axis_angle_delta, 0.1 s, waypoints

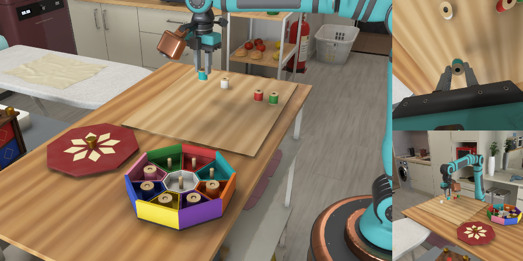R 710 46 119, 0 -1 -100, -96 27 0, 29. Base. Camera 288 1107 579, 34 -79 -52, -93 -38 -2

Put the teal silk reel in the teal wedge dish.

position: -3.7 8.2 0.0; rotation: 0.88 -0.46 -0.12 0.4; gripper: 1.9
base: 0.0 0.1 0.0
